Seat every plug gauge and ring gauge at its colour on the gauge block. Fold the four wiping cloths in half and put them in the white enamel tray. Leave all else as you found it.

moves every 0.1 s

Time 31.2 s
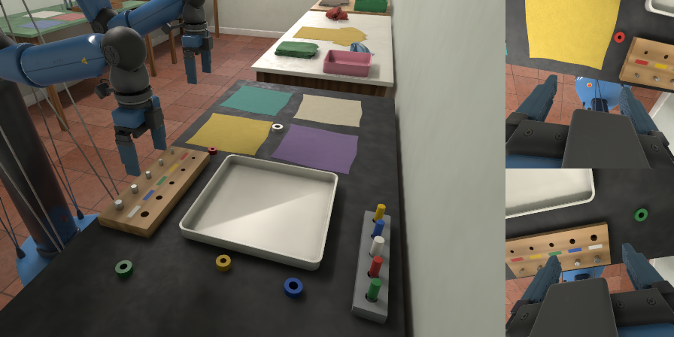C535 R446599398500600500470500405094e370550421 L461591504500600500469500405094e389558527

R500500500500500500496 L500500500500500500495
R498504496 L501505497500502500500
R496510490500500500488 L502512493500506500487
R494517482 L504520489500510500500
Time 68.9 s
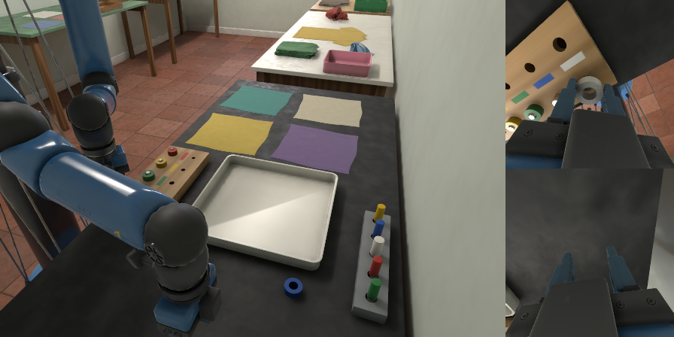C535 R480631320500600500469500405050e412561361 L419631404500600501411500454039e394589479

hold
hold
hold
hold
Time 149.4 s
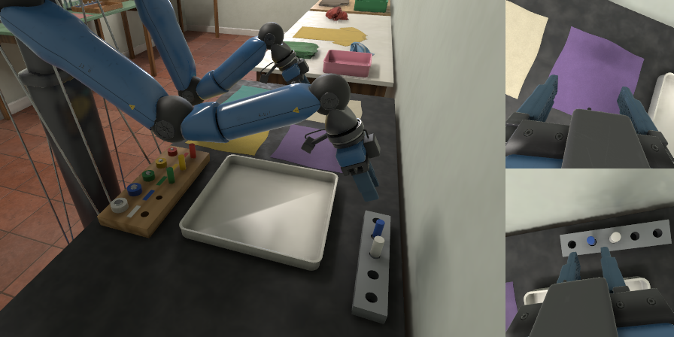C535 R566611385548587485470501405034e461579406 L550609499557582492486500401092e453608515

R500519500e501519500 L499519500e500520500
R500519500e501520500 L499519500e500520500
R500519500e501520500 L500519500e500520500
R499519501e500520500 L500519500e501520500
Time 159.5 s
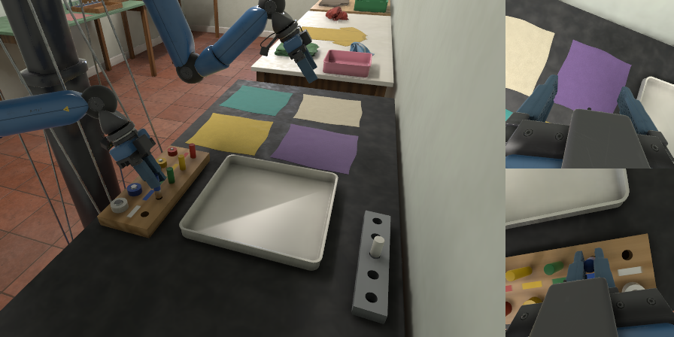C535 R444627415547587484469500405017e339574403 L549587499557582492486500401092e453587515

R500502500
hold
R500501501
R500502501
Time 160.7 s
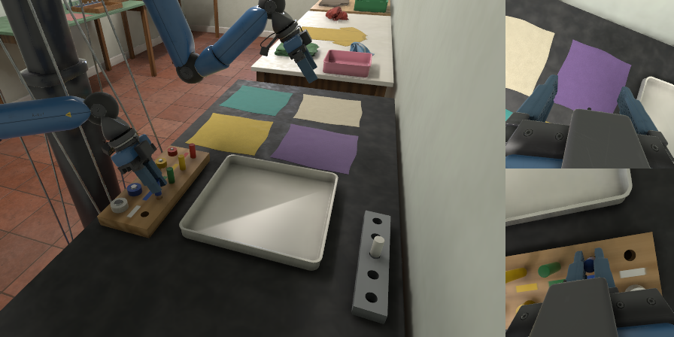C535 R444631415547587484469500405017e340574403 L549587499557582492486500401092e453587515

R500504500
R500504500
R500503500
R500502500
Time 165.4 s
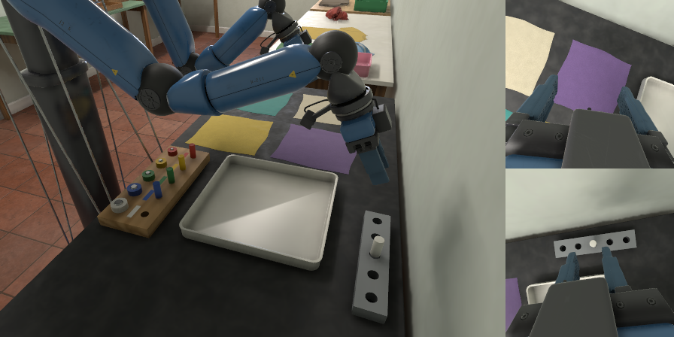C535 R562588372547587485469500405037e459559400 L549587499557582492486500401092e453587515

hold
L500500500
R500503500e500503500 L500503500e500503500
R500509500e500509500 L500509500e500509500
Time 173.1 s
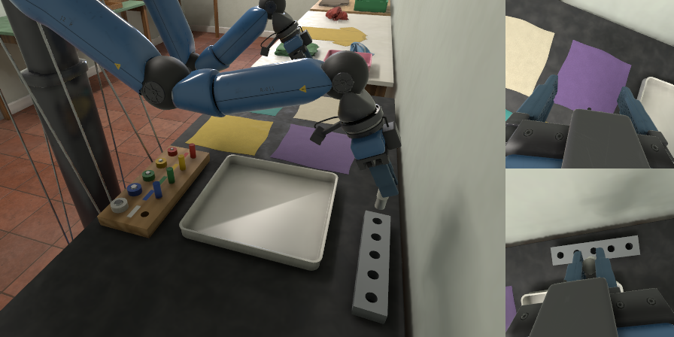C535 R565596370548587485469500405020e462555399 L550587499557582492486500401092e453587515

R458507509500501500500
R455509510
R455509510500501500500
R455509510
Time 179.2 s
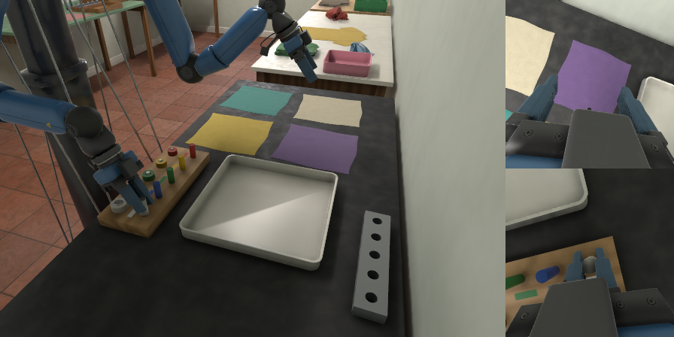C535 R439633399546587481462500408020e337571437 L550587499557582492486500401092e453587515

hold
hold
hold
hold
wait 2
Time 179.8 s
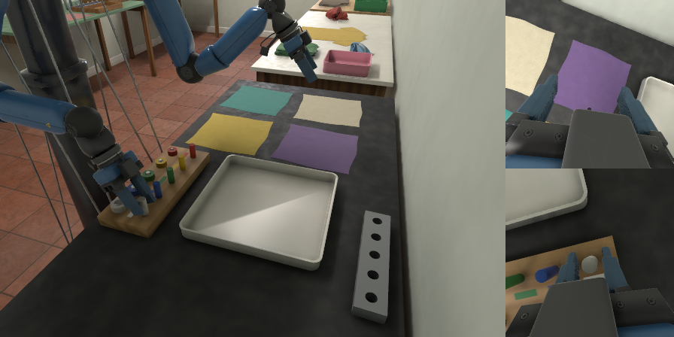C535 R439634399546587481462500408037e337571437 L550587499557582492486500401092e453587515

R500489500 L501502499501503501500
R500477499 L501504498502507501500
R506471496 L502506498504510502500
R515471491 L502508497504512503495
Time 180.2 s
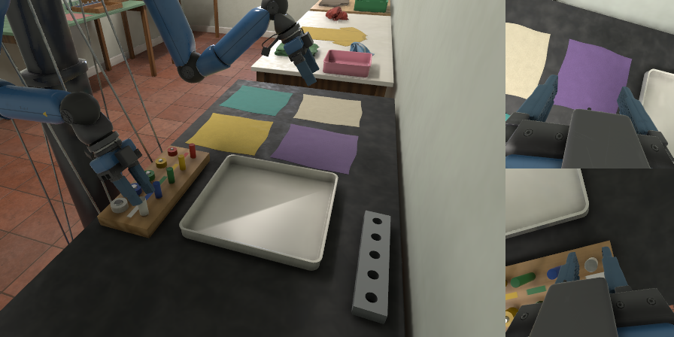C535 R441623398546586481462500408037e338571438 L550589498554584489474504403092e454587515

R527476484 L503509497504513503500
R537482479 L503509496505514502500
R538487482500499500500 L503508496505514502500
R536490488499497501500 L503508497505513503496
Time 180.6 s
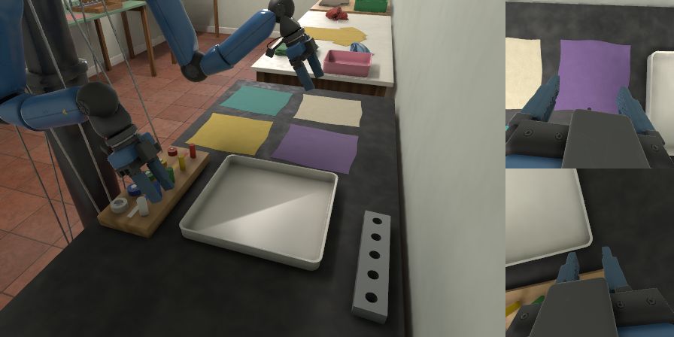C535 R456616390546587481463500407037e355582434 L552593497547587484454509412086e457586515

R533493500499492503500 L502508497505513503495
R532497511498488504503 L501508497504513503500
R531499518498485505500 L502508498504513503500
R529501521498485505500 L502508498505513502496
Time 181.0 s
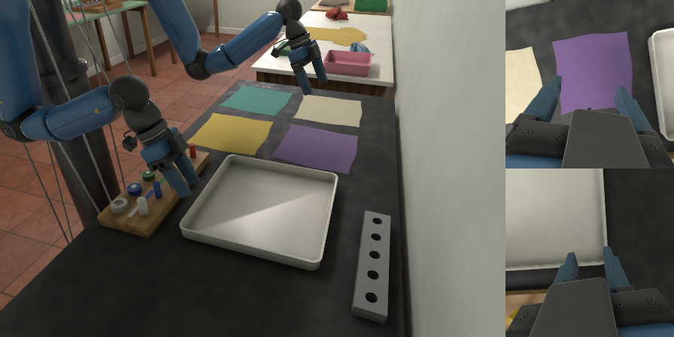C535 R470615395543589487481495402040e370589424 L552597496540590482437512423078e460585515

R528502521498485505500 L502509497505513502500
R528501520498485505500 L503508497504513503496
R528501520498485505500 L503508497504513503500
R528501521498485505500 L502508498505514503500
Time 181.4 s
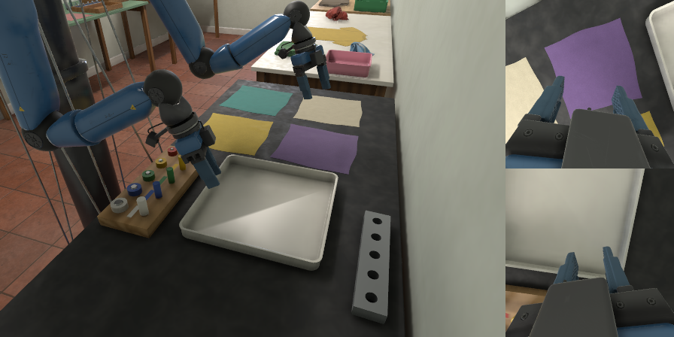C535 R483616405538592493505490401040e384591418 L554601494532593480422514439074e464583515

R528501521498485505503 L502508498505514503500
R528501520498485505500 L502508498505513502496
R528501520499485505500 L502508497504513502500
R528501520499485505504 L502508497504513503496
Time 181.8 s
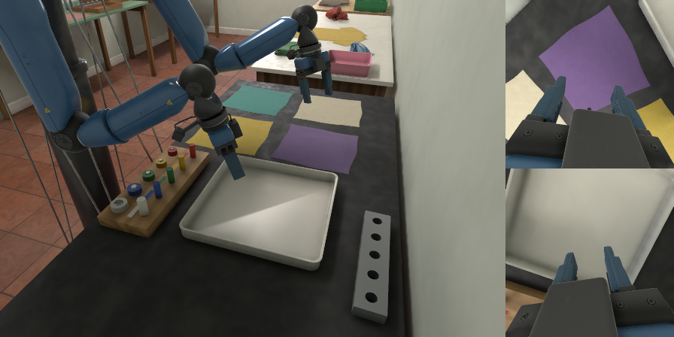C535 R495617414532595498528489405044e400591417 L555604493524595481411515458066e467581514

R528501520498485505500 L502508498505513503500
R528500521498485505500 L502508499505513502500
R528500521498485505500 L502508499505513502500
R528501520498485505500 L502509498505513503496
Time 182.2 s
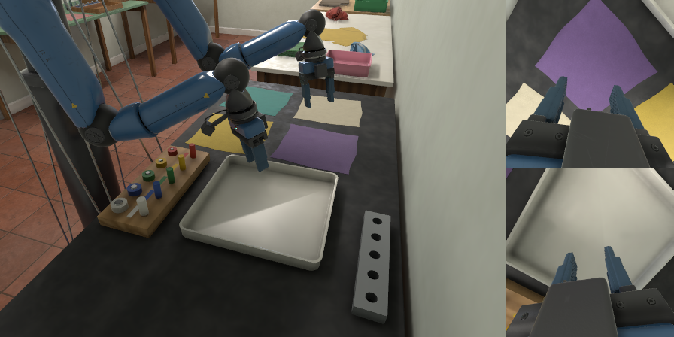C535 R506617422525597501548489413044e417588418 L556608493518597484404514475066e471579513

R527501520498485505503 L502508498504513503500
R527500520498485505500 L502507498504513503496
R528500519498485505500 L502508498505513502500
R528500519498485505500 L503508498505513502500
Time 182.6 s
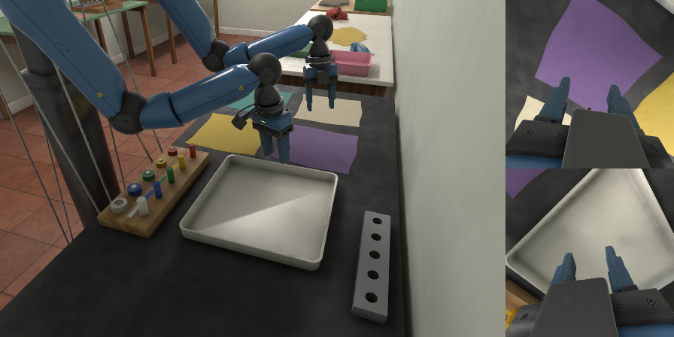C535 R520618432515599503570491429047e433582422 L557612492510599489401510499058e475577512

R527500519498485505500 L503508499505513503500
R528500520498485504500 L503507499505514503495
R528501520498485504503 L502508499505514502500
R527501519498485505500 L502507498504513502500
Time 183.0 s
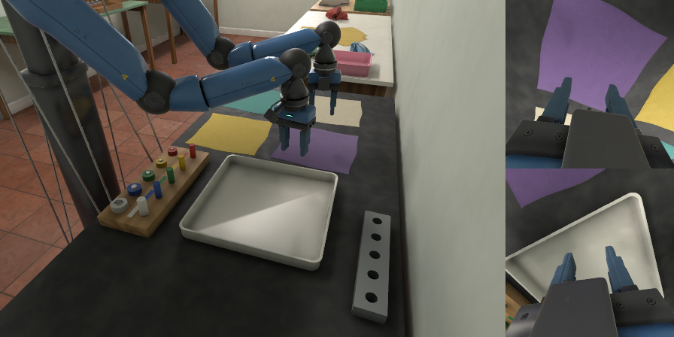C535 R533619441507600502585495447047e449571426 L558616491504600495402505521053e478574510

R525500517498486504500 L502506498504511502500
R522499515499488504500 L502506499504510502497
R517500512499491503500 L502505499503509502500
R512500508499494502500 L501503500502506501500
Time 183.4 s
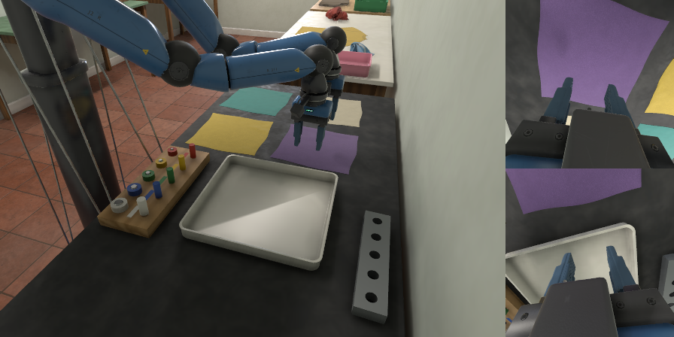C535 R542619447500600500593500462050e462557431 L559619491500600499406500535050e481572508

R505500504
R501499501500499500500 L499500500500501500500
hold
R500499500 L500499499
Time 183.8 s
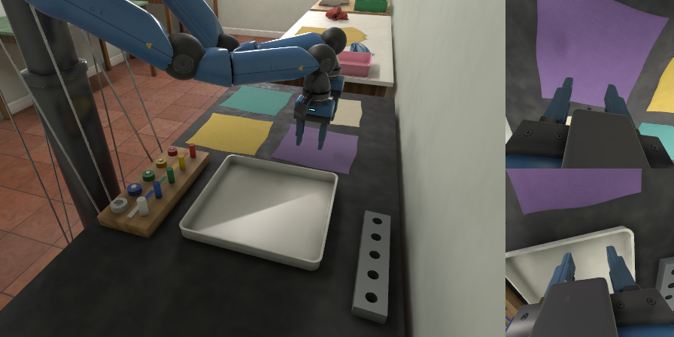C535 R543619447500600500593500464050e465553432 L559619491500600500407500536050e482571508

B500501500
B500508500
B500521500
B500534500
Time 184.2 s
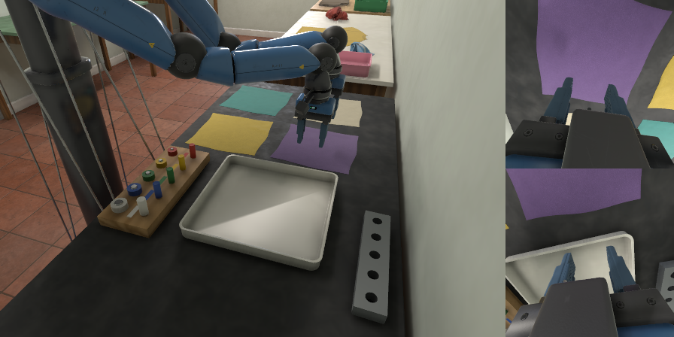C535 R544618452500600501593500464050e466553436 L561618495500600500407500536050e483571512

B500541501
B500542501
B500536501
L499499498 B500523500
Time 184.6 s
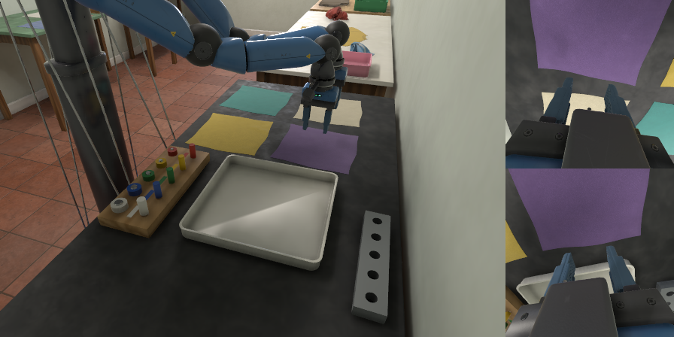C535 R551619472500600499593500464050e472553453 L567619515500600499407500536050e488571528

hold
hold
R497499494501500499500
hold
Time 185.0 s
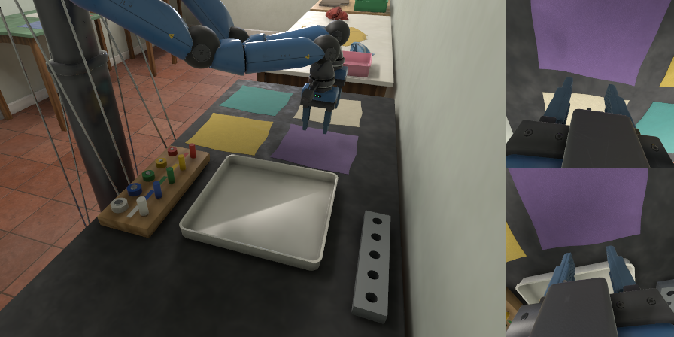C535 R549619469500600501593500464050e472554454 L566618512500600500407500536050e489571530

R501500504
hold
hold
hold
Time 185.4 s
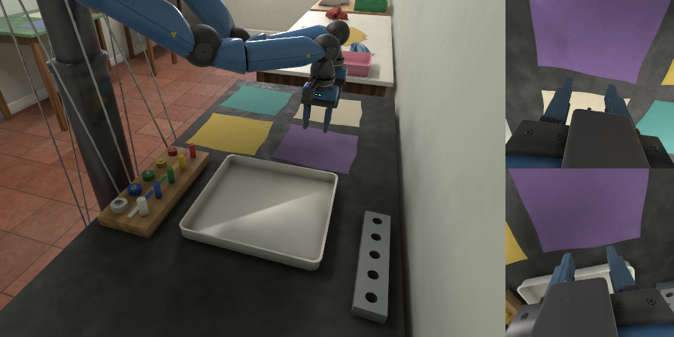C535 R550619471500600500593500464050e472554455 L567619514500600499407500536050e489571530

hold
hold
L500500500
R500505502e500506500 L500506502e500506500
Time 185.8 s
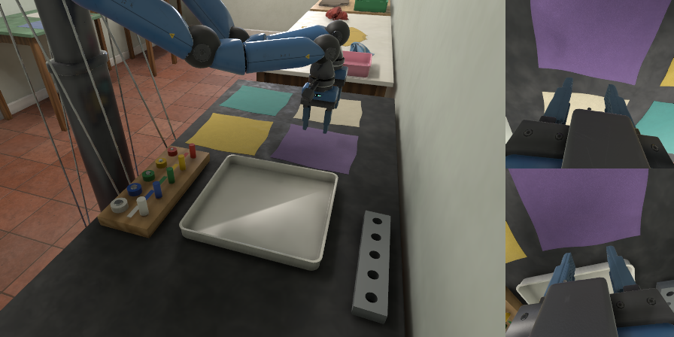C535 R550619470500600500593500464050e472554454 L566619513500600500407500536050e489571530

R500514502e500514500 L500514502e500514500
R500521500e500519500 L500521500e500520500
R500525499e501520500 L500524499e500521500
R500524499e501520500 L500523499e500521500
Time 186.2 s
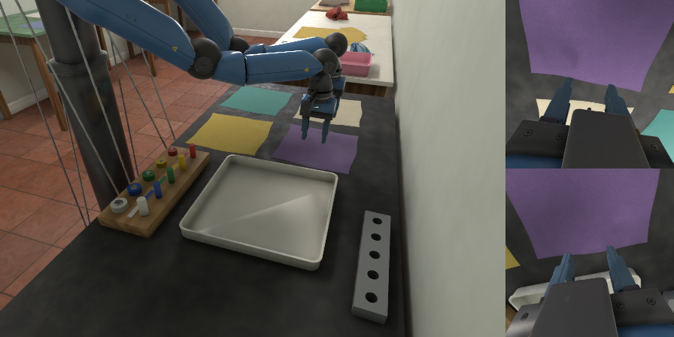C535 R550629470500600500593500464050e472561455 L566629513500600500407500536050e489579530

R500521500e500520500 L500521500e500521500
R500519500e500521500 L500519500e500521500
R500514500e499522500 L499514500e501520500
Re499513500 L499506500
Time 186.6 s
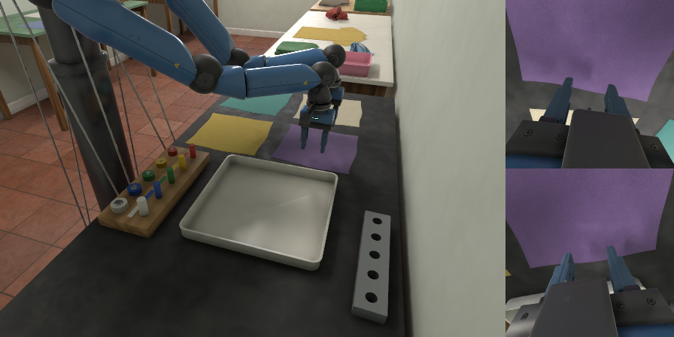C535 R550636470500600500593500464050e472571454 L566636513500600500407500536050e489588530

L500500500
R499499500
hold
hold
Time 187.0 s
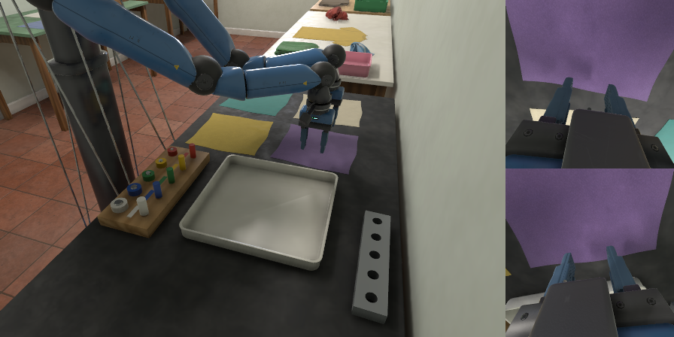C535 R550636470500600500593500464050e472572454 L566636513500600500407500536050e489589530

R500503500 L500504500
R499507500 L500507499
R498510499 L499510498
R497512499 L499511498
